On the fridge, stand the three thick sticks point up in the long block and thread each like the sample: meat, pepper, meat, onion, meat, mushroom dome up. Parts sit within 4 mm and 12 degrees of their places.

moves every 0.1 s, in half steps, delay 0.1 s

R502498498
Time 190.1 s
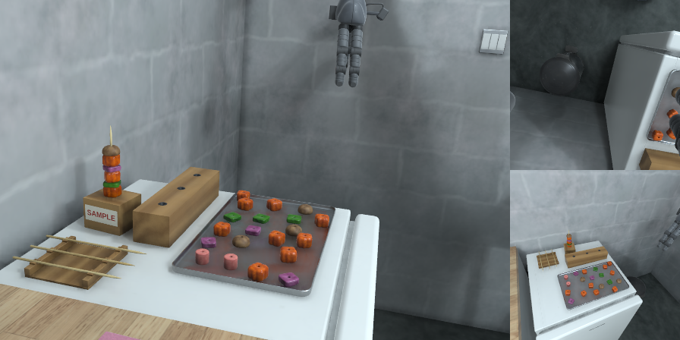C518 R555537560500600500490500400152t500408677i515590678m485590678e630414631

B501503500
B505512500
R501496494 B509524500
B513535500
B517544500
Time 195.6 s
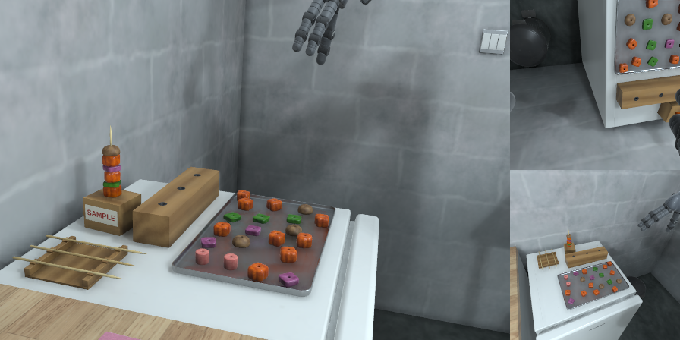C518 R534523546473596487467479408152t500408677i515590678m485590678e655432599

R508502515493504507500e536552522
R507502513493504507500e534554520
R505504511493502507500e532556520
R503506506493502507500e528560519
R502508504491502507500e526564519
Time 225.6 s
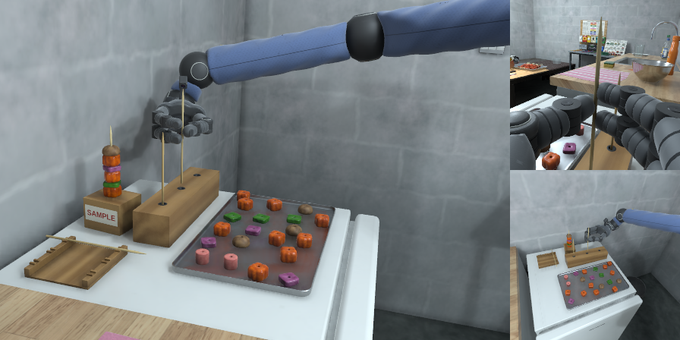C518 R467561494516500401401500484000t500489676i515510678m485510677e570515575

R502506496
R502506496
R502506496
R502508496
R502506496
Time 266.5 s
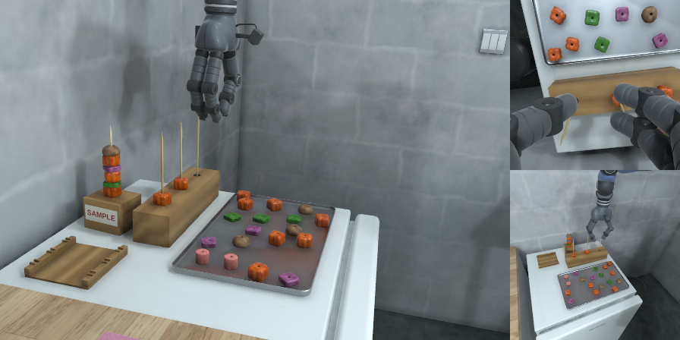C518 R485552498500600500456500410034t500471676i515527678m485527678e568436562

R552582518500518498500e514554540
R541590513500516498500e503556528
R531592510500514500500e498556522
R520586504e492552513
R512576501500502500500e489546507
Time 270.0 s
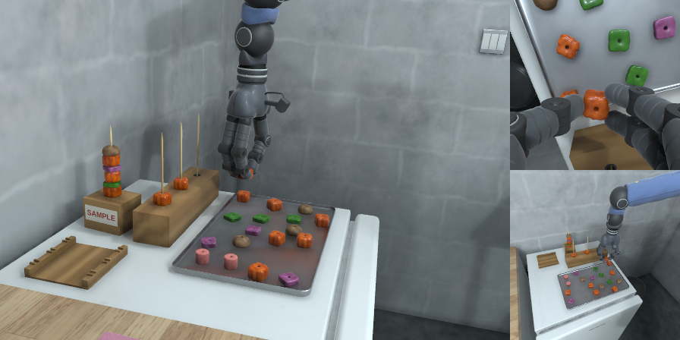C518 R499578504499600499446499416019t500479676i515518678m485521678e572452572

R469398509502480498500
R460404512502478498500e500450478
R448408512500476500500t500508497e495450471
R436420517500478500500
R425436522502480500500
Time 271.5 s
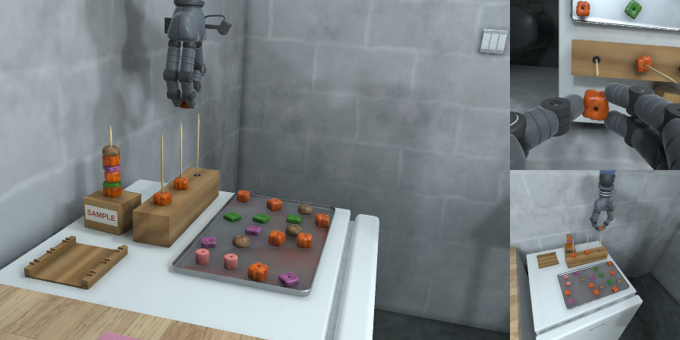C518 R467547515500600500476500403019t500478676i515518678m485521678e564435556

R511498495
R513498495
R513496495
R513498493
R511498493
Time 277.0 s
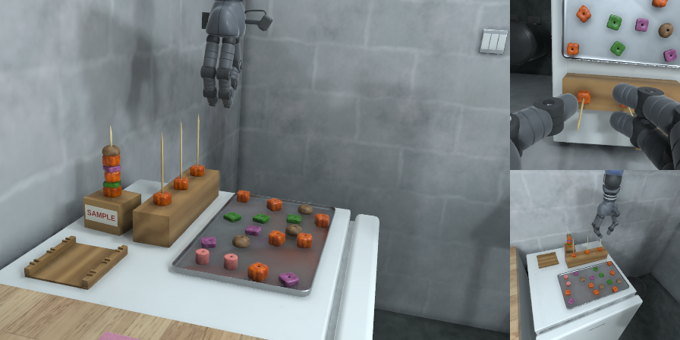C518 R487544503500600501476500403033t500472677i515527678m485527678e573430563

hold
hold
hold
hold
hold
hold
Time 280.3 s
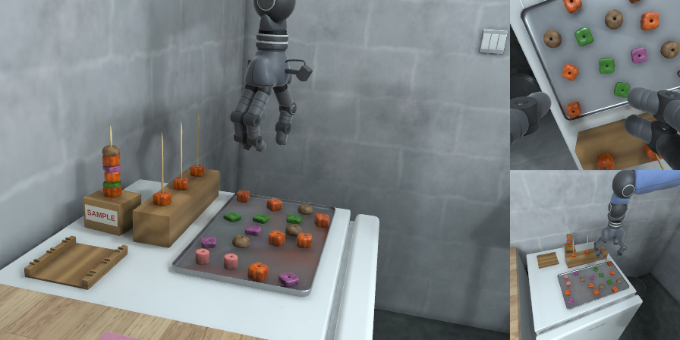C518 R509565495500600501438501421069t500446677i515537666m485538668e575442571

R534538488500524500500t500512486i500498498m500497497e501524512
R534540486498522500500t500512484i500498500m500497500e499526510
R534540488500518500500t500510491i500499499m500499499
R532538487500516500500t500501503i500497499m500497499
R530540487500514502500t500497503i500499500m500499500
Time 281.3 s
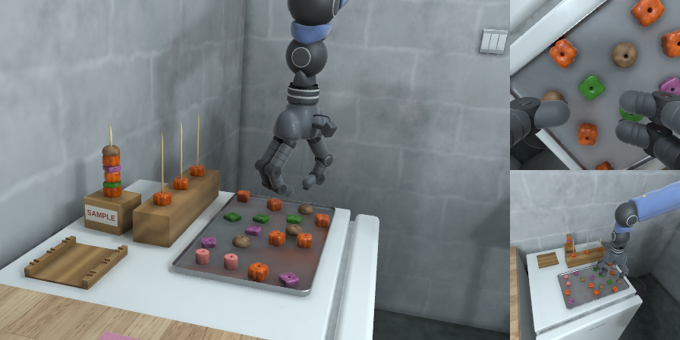C518 R524589490500600500419500442041t500467659i515530660m485530660e572456574

R504520498
R502514498
R502508498t500501500
hold
R502498498
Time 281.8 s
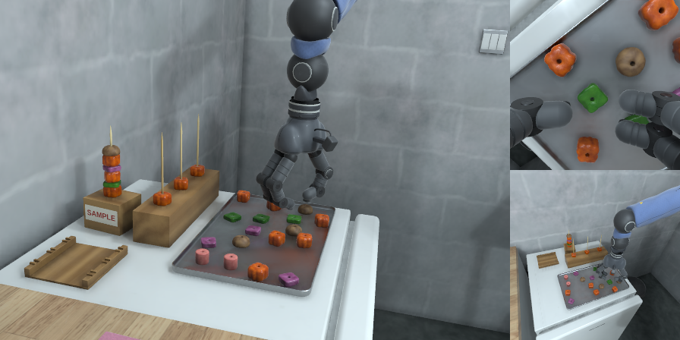C518 R525594490500600500419500442039t500468658i515530660m485530660e570459573

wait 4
R500498498
hold
hold
hold
R502500498500502500500
R502506500500506500500
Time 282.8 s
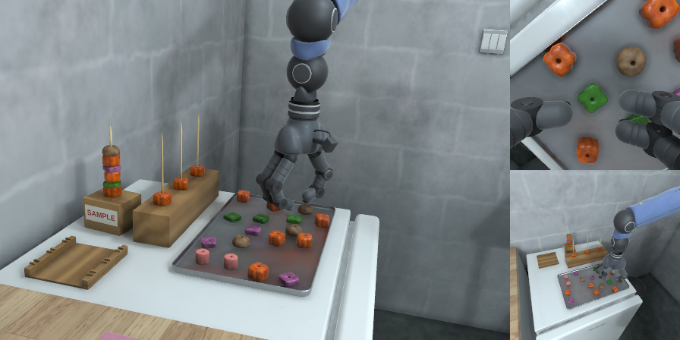C518 R525595490500600500419500442039t500468659i515530660m485530660e570459573

R504508500500506500500
R504506500500506500500
R502506500500506500500
R502508498500506500500
R502508498500506500500
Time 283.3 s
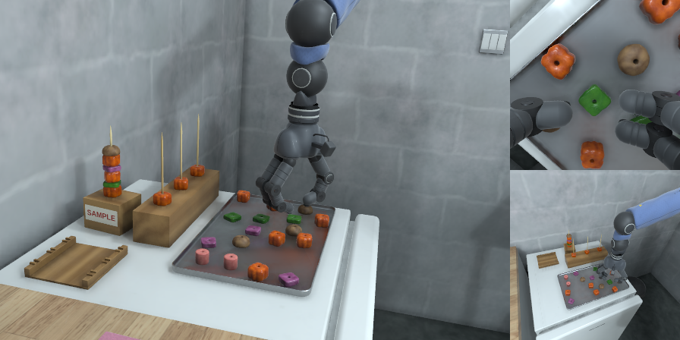C518 R525597491500600500416500446039t500468659i515530660m485530660e570461574

R502506498500504500500
R502506498500504500500
R502508498
R500508498
R500506498e501522506
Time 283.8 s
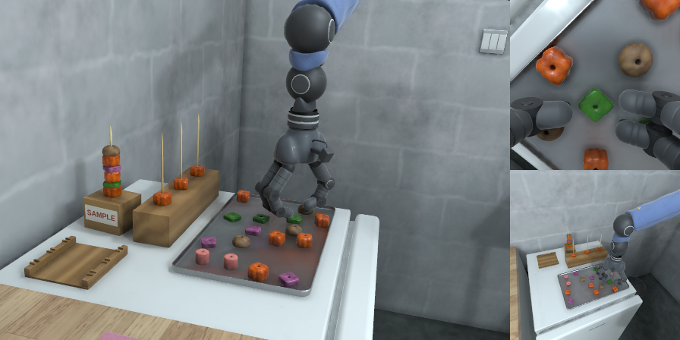C518 R525600491501600500414501450039t500468659i515530660m485530660e569463574

R502506498e505530511
R504508498e505532511
R502508498
R502508498
R500508496
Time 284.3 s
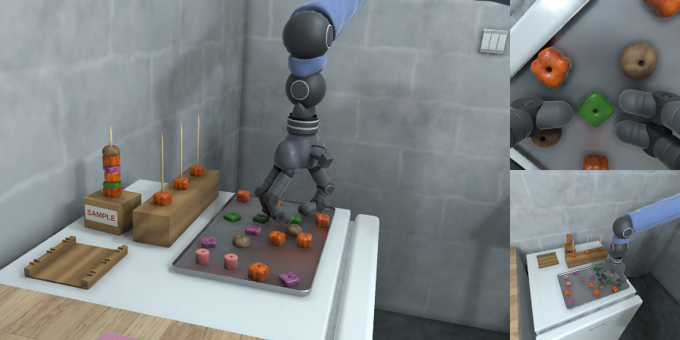C518 R525603491501600500414501450039t500468659i515530660m485530660e570469575

R500506496
R502502498
R502496498
hold
hold
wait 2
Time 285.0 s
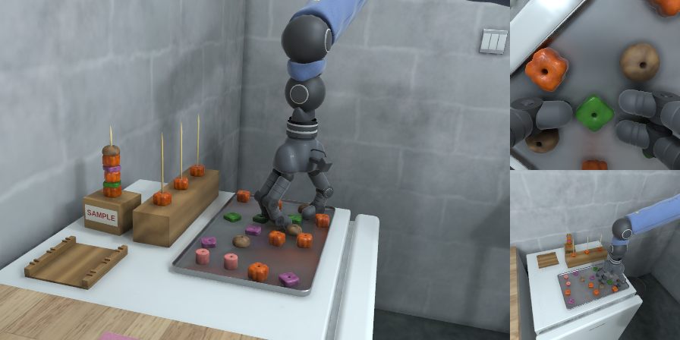C518 R525604491501600500414500450039t500468659i515530660m485530660e569470575

hold
R502496498
R500494500
R500494500
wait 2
Rt500505500i500495500m500495500
hold
Ri500495500m500495500
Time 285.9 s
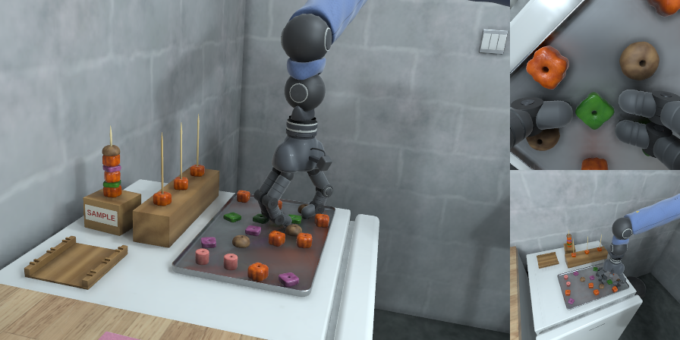C518 R525604491501600500414500450037t500469659i515529660m485529660e569469575

Rt500503500i500495500m500495500
Ri500495500m500495500
Rt500503500i500495500m500495500
Rt500503500i500495500m500495500
Rt500504500i500495500m500495500
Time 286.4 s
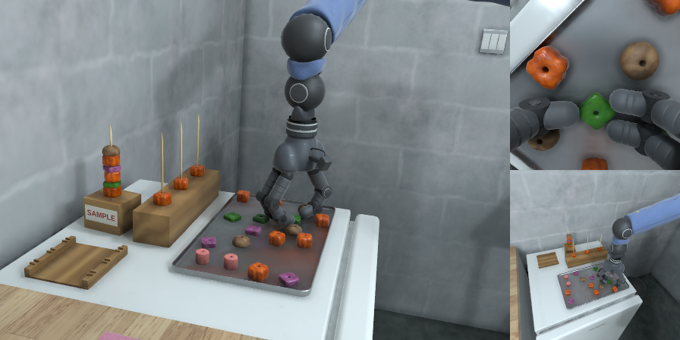C518 R525604491501600500414500450024t500475659i515521660m485521660e569469575

Rt500500499i500499500m500499500
Rt500501499i500499499m500499499
Rt500503498i500498498m500497498
Rt500504498i500497498m500497498
R502488498
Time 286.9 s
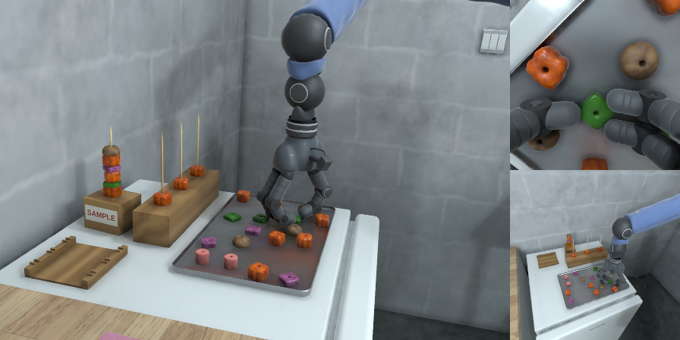C518 R525604491501600500414500450021t500476659i515519660m485520660e569469575

R502474498t500506498i500496499m500495498
R498454498
R492434495
R481420492e507456495
R463410486500494500500e500448486
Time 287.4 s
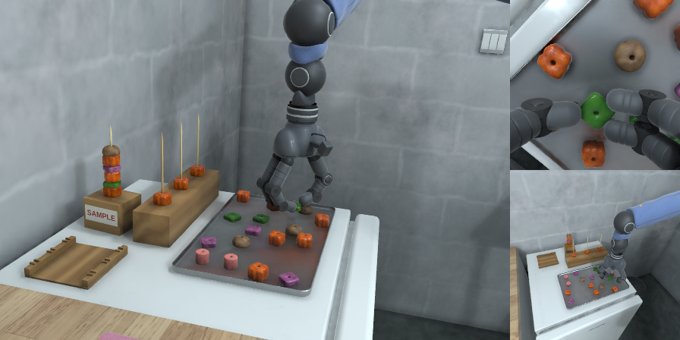C518 R524595491500600500414500450021t500476659i515519660m485519660e571465576

R448410482502488500500e491448477
R438418479502486498500e481454470
R430426478500482498500e476460463
R424428475500480500500e472462459
R420434475500480500500e469468454
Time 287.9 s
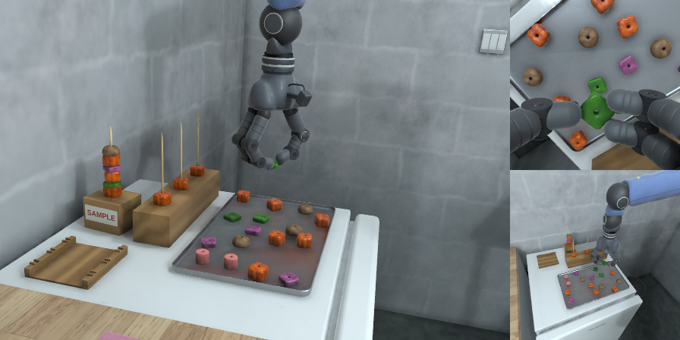C518 R509572487501600500420500440021t500476659i515519660m485519660e568451569

R419440473502480500500e466462446
R415448472502480500500e464444430
R411454472502480502500e464446426
R407460470500480502500e460472429
R407468472500482502500i500495498e455490431
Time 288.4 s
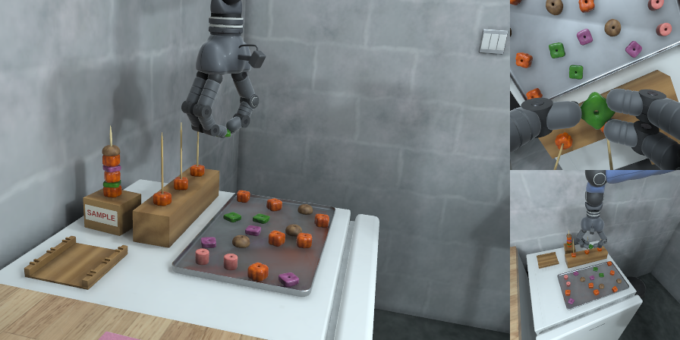C518 R485557480501600500433501426021t500476659i515519660m485519660e558437551

R408480474500484502500e455498431
R416492475500488502500
R432500478502492502500
R452502483
R473502489
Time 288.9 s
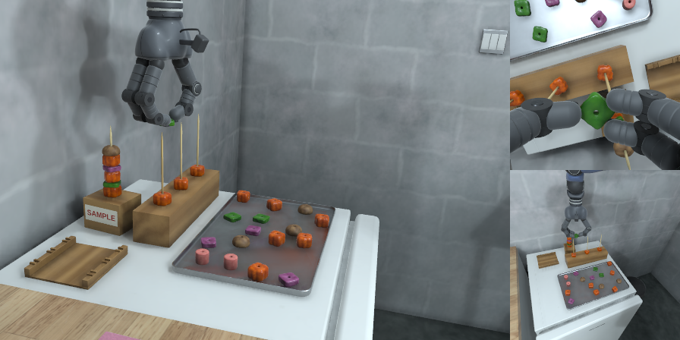C518 R461553473501600500444501417020t500476659i515519660m485519660e547436532

hold
hold
hold
hold
R503498494
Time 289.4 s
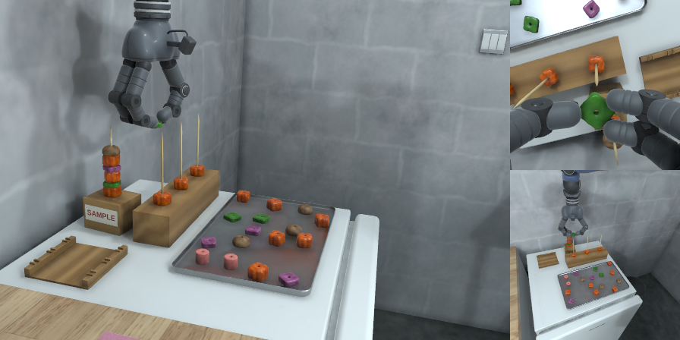C518 R457553472500600500444501417020t500476659i515519660m485519660e545437529

R507498493
R511498493
R513498493
R511498493
R511498491
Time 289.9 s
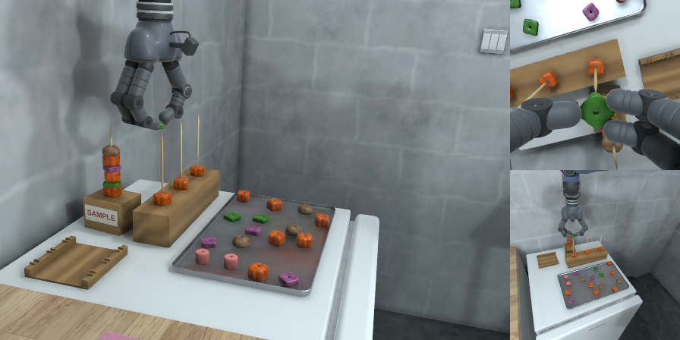C518 R458553471500600500444500417020t500476659i515519660m485519660e545437530

R511498491
R511498493
R509500493
R507504495
R504506496
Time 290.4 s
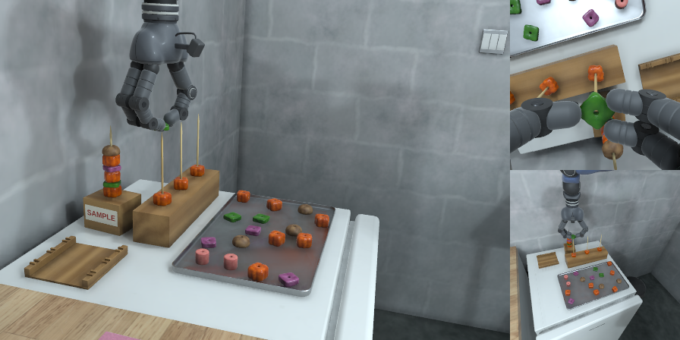C518 R461554470500600500444500417020t500476659i515519660m485519660e546437531

R504506496e496506498
R504506496e496506498
R502506496e494510497
R500506498e494510497
hold
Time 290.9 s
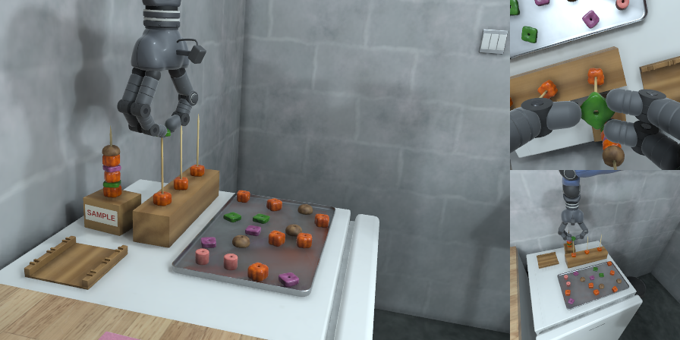C518 R461556470500600500444501417020t500476659i515519660m485519660e545438531

hold
hold
hold
R502500496
R504516496
R504536496
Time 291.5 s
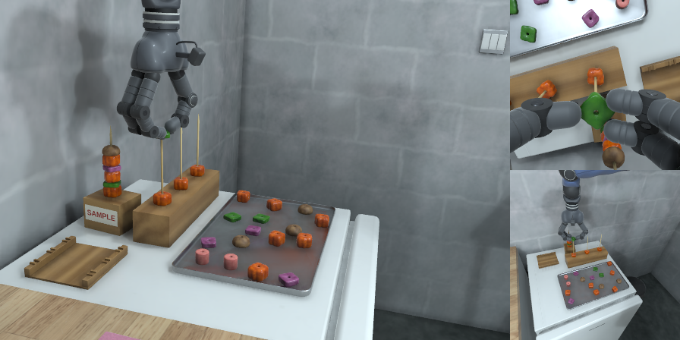C518 R461557470500600500444500417020t500476659i515519660m485519660e545438531

R504554496
R504566496
R504570496
R504566496
R504552496
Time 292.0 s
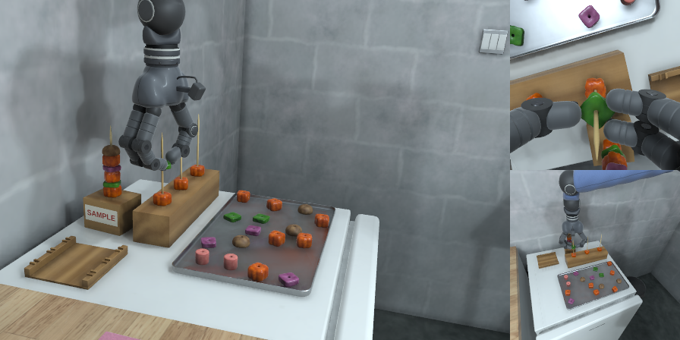C518 R462573469501600501444501417020t500476659i515519660m485519660e542448531

R502536498
R502516498
R502504496
hold
hold
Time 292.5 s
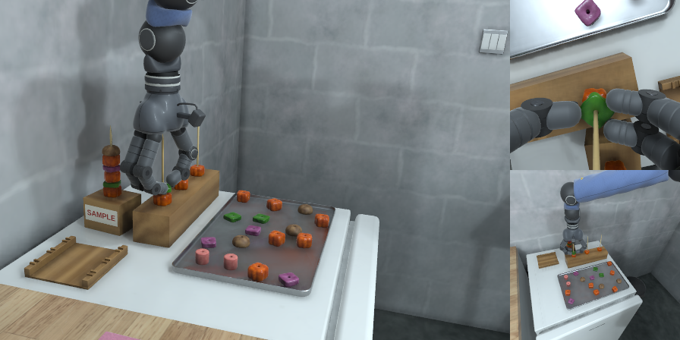C518 R462582469501600500444501417020t500476659i515519660m485519660e540454532

R502496498t500503499i500498499m500498499
R502494498t500500499i500501500m500500501
Rt500498500i500502500m500502500
R502492496t500497500i500503500m500503500
R502480496t500495500i500504500m500505499
R502462498t500495500i500507500m500507500
